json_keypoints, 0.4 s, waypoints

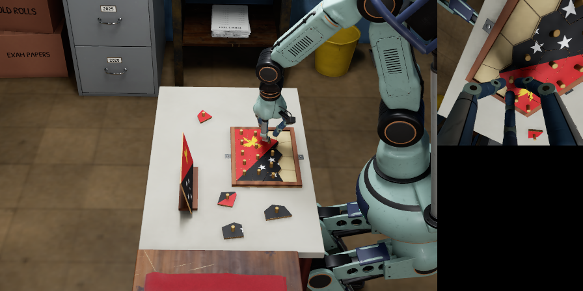R 323 -102 47, -6 -7 -100, 99 12 -7, 18, tips 0 -17 146, 15 9 146, -15 8 146. Base. Camera 486 1253 1178, -1 -75 -66, -100 0 1
{"arm": {"points": [330.2, -92.9, 166.9, 303.8, -103.9, 48.8, 341.5, -99.4, 46.1], "thumb": [0.0, -16.7, 146.3], "index": [14.9, 8.9, 146.1], "middle": [-14.9, 8.4, 146.0]}, "base": [0.0, 0.0, 0.000]}

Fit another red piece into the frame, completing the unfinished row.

{"arm": {"points": [379.0, -129.1, 187.5, 354.2, -133.2, 68.6, 392.0, -137.8, 67.0], "thumb": [0.0, -16.9, 146.4], "index": [14.8, 8.8, 146.2], "middle": [-14.9, 8.2, 146.1]}, "base": [-0.2, 0.2, 0.000]}
